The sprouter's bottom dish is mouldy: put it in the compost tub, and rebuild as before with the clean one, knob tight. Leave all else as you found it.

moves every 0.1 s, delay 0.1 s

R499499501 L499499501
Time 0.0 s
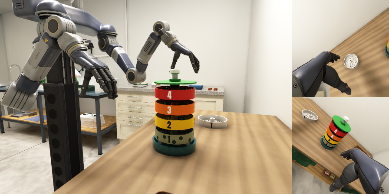C509 R460520392500600500595500468096t515488623i521606624m504606625r487607622l472604602e384525409 L543503465500600500405500533096t515512623i521394624m504394625r487393622l472396602e483510510

R499497501 L499497501
R499490501e501491499 L499490502e500491500
R500482502e501482500 L499482502e500482500
R499476502e501477497 L499476502e501477500
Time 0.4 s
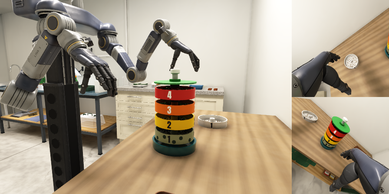C509 R460517391500600500595500467096t515488623i521606624m504606625r487607622l472604602e384523408 L543500465500600500405500533096t515512623i521394624m504394625r487393622l472396602e483509510

R499474502e501477494 L499475502e502477499
R499476502e501478495 L500476501e502478499
R500480501e500480499 L500480501e500480500
R500482501e500481503 L499483501e499482501
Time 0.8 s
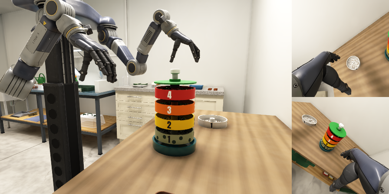C509 R460506392500600500595500468096t515488623i521606624m504606625r487607622l472604602e384513406 L543489465500600500405500533096t515512623i521394624m504394625r487393622l472396602e484498509

R499487501e499485508 L499487502e497485502
hold
hold
hold
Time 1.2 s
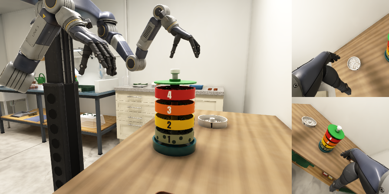C509 R460502392500600500595500468096t515488623i521606624m504606625r487607622l472604602e384507409 L543486466500600500405500533096t515512623i521394624m504394625r487393622l472396602e483492510

hold
hold
R502498505500503500500t500505501i500495501m500494500r500494500l500496502 L498501503499500500500
R506496511501506500500t500512501i500488501m500488500r500488500l500491505 L497504506497500501500
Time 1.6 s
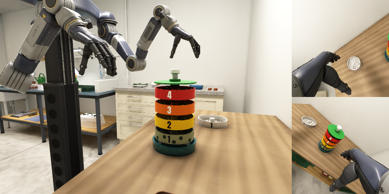C509 R460502392500600500594500467096t515488623i521606624m504606625r487607622l472604602e384507408 L543486465500600500405500533096t515512623i521394624m504394625r487393622l472396602e483493510

R512495518501511500500i500487501m500488500r500488500l500492504 L497508510495500501500
R518494525502517501500t500513500i500488500m500488500r500488500l500494503 L496512513494500502500
R524493533503522502500t500512500i500489500m500488500r500488500l501492503e539484467 L494518518492500503500
R528492537504525502500t500513500i500489500m500488500r500488500l501492503e551470455 L492522520490500504500
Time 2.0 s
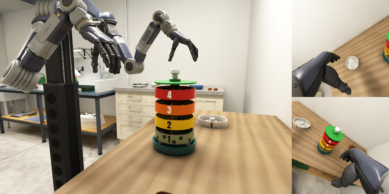C509 R467500401499600504585503448073t515503624i521590626m504591625r488592622l472595607e391506404 L541490469497600492405500533096t515512623i521394624m504394625r487393622l472396602e480497513

R525491533503523501500t500512500i500489500m500488500r500488500l501490502e551456450 L493521519490500504500
R520493527503519500500t501513500i500495500m500497500r500495500l500492500e543439450 L494518517492500503500
R516494524503517500500t500501500m500498500r500498500l500499500e541431458 L493516515492500502500
R517494525503518501500t500507499i500494499m500497499r500498500l499496499e550427473 L492518517491500503500
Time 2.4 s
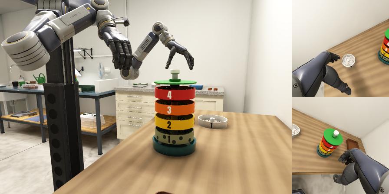C509 R477497414499600508565507424047t515518624i521579626m504580625r488579622l473583609e412486383 L538499476492597479406500533096t515512623i521394624m504394625r487393622l472396602e472505520

R523492531504522501500t501523494i500484497m500490498r500498500l500496500e563424491 L491523522489500504500
R528491537504526501500t500503500i500498500m500499500e570429511 L491527525488500505500
R530490540504529501500t500493501i500504501m500501501l500499500e566440526 L491530527487500505500
R530489542504529501500e558454535 L490531528486500505500
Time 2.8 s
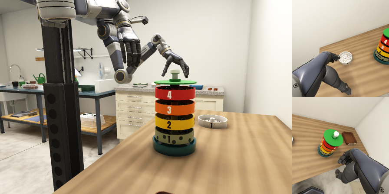C509 R488494428500599512534512407030t516529623i521571625m504575625r488578622l473580609e438454379 L534510484486592462406500533096t515512623i521394624m504394625r487393622l472396602e462513528

R530490542504529501500i500504500e550465542 L489531527486500505500
R529490541505529501500e541470544 L489530525486500505500
R528490539505529501500e532469544 L490527523487500504500
R527491537504527501500e526471545 L491523520489500503500
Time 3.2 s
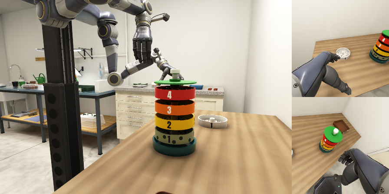C509 R502490447505598518490518402046t515517624i521577625m504578625r488578622l472580609e461437397 L530523495480580443406500533096t515512623i521394624m504394625r487393622l472396602e448517537

R524492532503523500500e520477542 L493519515492500503500
R518494525503518500500e513483533 L494515511494500503500
R512496516503512500500e507488522 L496509507496500502500
R506497508502507500500e504495512 L497504504498500501500
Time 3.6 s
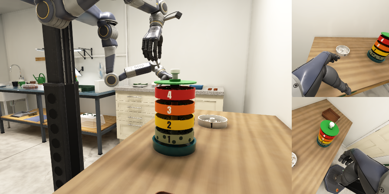C509 R512487460510598519459522411046t515517624i521577625m504578625r488578622l472580609e470426415 L527531502477572434405500533096t515512623i521394624m504394625r487393622l472396602e441518539

R501498502e502499505 L497502501499500500500
hold
hold
hold
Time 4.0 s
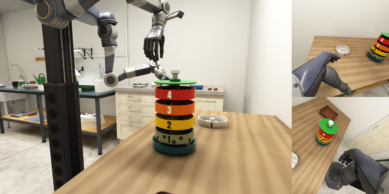C509 R513486461510597520455522413046t515517624i521577625m504578625r488578622l472580609e471424418 L527532502477571433405500533096t515512623i521394624m504394625r487393622l472396602e440518540

R499500500
hold
hold
L498498499
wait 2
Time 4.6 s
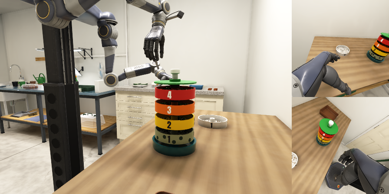C509 R513487461510597520456523413046t515517624i521577625m504578625r488578622l472580609e471424418 L527532502477571433405500533096t515512623i521394624m504394625r487393622l472396602e440518540

hold
B501499500
B504493499
B511482497
B518471496
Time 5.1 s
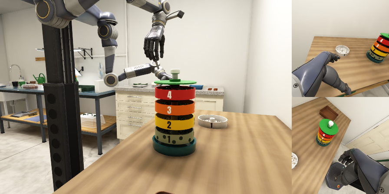C509 R514486460510598520455522413046t515517624i521577625m504578625r488578622l472580609e471424417 L527532500477570433406500533096t515512623i521394624m504394625r487393622l472396602e440518538

B523461495
L500500494 B527454494
B530450493
B531448493
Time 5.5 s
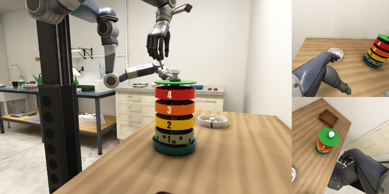C509 R517487436511597520454523414046t515517624i521577625m504578625r488578622l472580609e473425396 L532532476476571434406500535096t515512623i521394624m504394625r487393622l472396602e445518519

B531447493
B530450493
B527455494
B522462495
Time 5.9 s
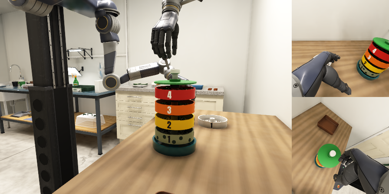C509 R521487407511597520452523415046t515517624i521577625m504578625r488578622l472580609e477424369 L536532447474571434407500536096t515512623i521394624m504394625r487393622l472396602e451518492

B517471496
B511482497
B505493499
hold
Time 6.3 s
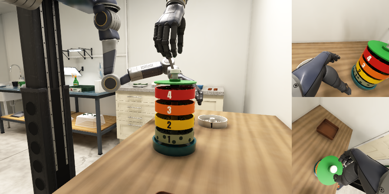C509 R523487392511597520451523416046t515517624i521577625m504578625r488578622l472580609e478424353 L538532432474571435407500538096t515512623i521394624m504394625r487393622l472396602e454518476

hold
hold
hold
hold
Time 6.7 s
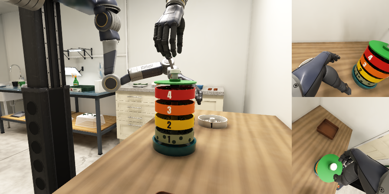C509 R523486395511597519451522416046t515517624i521577625m504578625r488578622l472580609e478424353 L538532435474570434407500537096t515512623i521394624m504394625r487393622l472396602e454518476

hold
hold
hold
R498504502t500502500i500498500m500498500r500498500l500498500
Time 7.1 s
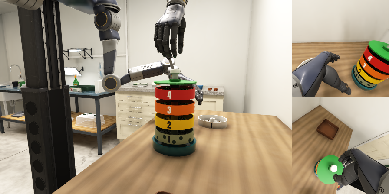C509 R523487394511597520451523416046t515517624i521577625m504578625r488578622l472580609e478425352 L538532433474571434407500538096t515512623i521394624m504394625r487393622l472396602e454518476

R498510500t500506500e501499502
R498516499t500502500e501496504
R498519500t500507499i500497500m500498499e501496505
R498520500t500498500i500499500m500499500e502499505
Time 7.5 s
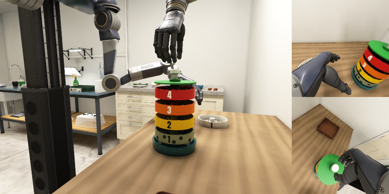C509 R523492394511597519451522416041t515520624i521576625m504576625r488576622l472578609e478424353 L538532434474571434407500537096t515512623i521394624m504394625r487393622l472396602e454518476

R498519500e502503503
R498516500i500501500
R498511500
R499505500
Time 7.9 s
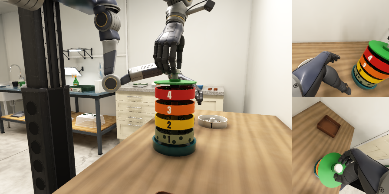C509 R523500394511597519451522416041t515519624i521575625m504575625r488576622l472578609e479425354 L538532434474571434407500537096t515512623i521394624m504394625r487393622l472396602e454518476

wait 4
R498499500
R497499499
hold
hold
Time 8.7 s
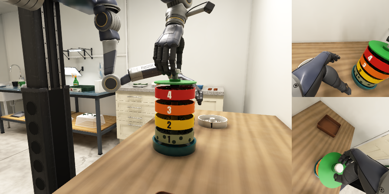C509 R522501394511597519451522416042t515519624i521575625m504575625r488576622l472578609e479425354 L538532434474571434407500537096t515512623i521394624m504394625r487393622l472396602e454518476

hold
Rt500505500i500496500m500495500r500495500l500495500
hold
Ri500496500m500495500r500495500l500495500
Rt500504500i500496500m500495500r500495500l500495500
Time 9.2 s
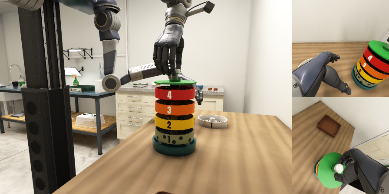C509 R522501394511597519451523416035t515522624i521572625m504571625r488572622l472574609e479425354 L538532434474571434407500537096t515512623i521394624m504394625r487393622l472396602e454518476

Rt500504500i500496500m500495500r500495500l500495500
Ri500496500m500495500r500495500l500495500
Rt500499500i500496500m500495500r500495500l500495500
Ri500496500m500500499r500495500l500495500
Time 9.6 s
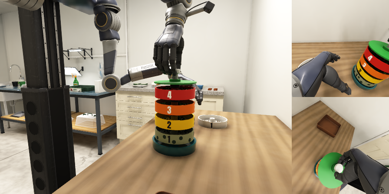C509 R522501394511597519451523416028t515524625i521568625m504567626r488567622l472569609e479425354 L538532434474571434407500537096t515512623i521394624m504394625r487393622l472396602e454518476

Rt500512497i500496499m500497498
Rt502525493i500491497m500495497
Rt502529491i499489496m500493498
Rt502522493i499491497m500494498
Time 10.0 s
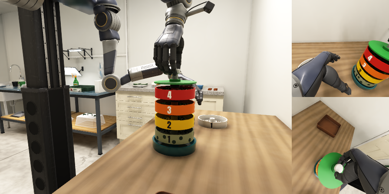C509 R522501394511597520451523416026t515525624i521566625m504566625r488562622l472564609e479425354 L538532434474571434407500537096t515512623i521394624m504394625r487393622l472396602e454518476

R498499499500493500500t502521494i499490497m501493498r500499500
R499499499500482500500t502522493i500488497
R500500499500468500500t501525491i500486496m501492497e496493495
R500500499500453500500t500526491
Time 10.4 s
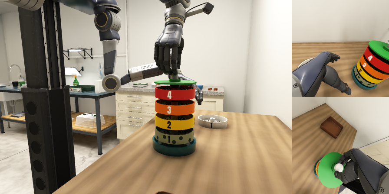C509 R522501394508598520463522410025t517527624i521567625m504566625r488561622l472564609e479425354 L538532434474571434407500537096t515512623i521394624m504394625r487393622l472396602e454518476

R501499500501445500500t500524492e489491483
R501500501501443500500t499522493i499488497m500493498
R500500501501443500500t499520494i499489497e484493477
R500500502501443500500t500522493i499488497 L499499499
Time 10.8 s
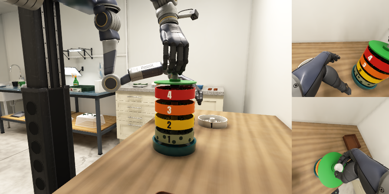C509 R523501394491597521537523410024t517527624i521567625m504566625r488561622l472564609e475421347 L538532434474571434407500537096t515512623i521394624m504394625r487393622l472396602e454518476

R499500502500443500500t500525492i499486496m501492498e482501473
R498500503500443500500t500527490i500484495m501491497
R498500502501445500500t500528489e483510476
R497500502501448500500i500483494m500490496
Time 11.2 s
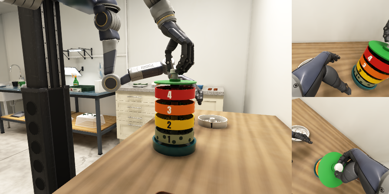C509 R523501395478597506593523471024t516528624i521567625m504566626r488561622l472564609e467421336 L538531434474571434407500537096t515512623i521394624m504394625r487393622l472396602e454518476

R497500502501451500500
R497500502501453501500e493523486
R496500502500452501500
R496500501500451501500t501526490i498484495
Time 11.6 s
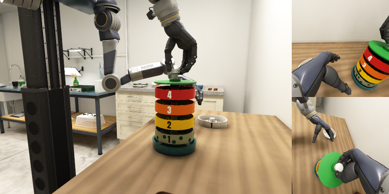C509 R522501395480597490587522543024t516528624i522567625m503566625r488561622l472564609e462429328 L538532433474571434407500537096t515512623i521394624m504394625r487393622l472396602e454518476

R496500501500451501500t501524492i498485496m501490497e506537501
R496500500500449500500t501527490i499483495m501489497
R495500500500445500500
R495500499499442500500e519511520
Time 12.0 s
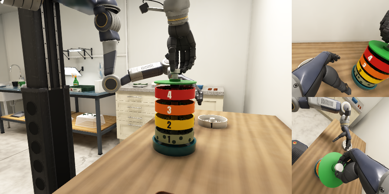C509 R522501395492598479534522591024t515528624i521567625m503567625r488561622l472564609e464443328 L538532434474571434407500537096t515512623i521394624m504394625r487393622l472396602e454519476

R496500499499442500500m501489496e521503524
R496500499499442500500e522497527
R496500498499442500500t502525491i498486495e521492528
R497500497499442500500t502528489i498485495e519491528
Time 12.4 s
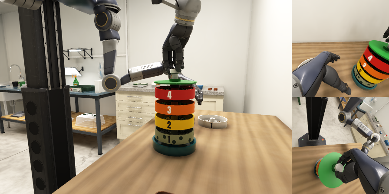C509 R522501394511598481452522585024t515528624i522566625m503566625r488561622l472564609e472446337 L538532434474571434407500537096t515512623i521394624m504394625r487393622l472396602e454518476

R498500497499443500500
R498500497499448500500
R498500498499459499500e509494516
R498500499499473499500
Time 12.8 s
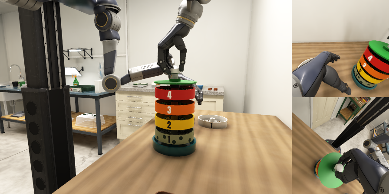C509 R522501394521598496404521520024t515527624i521566625m503565625r488561622l472564609e479443348 L539532434474571434407500537096t515512623i521394624m504394625r487393622l472396602e454518476

R498500499499488499500
hold
hold
R498500500499501499500t500517495i500492497m501495498
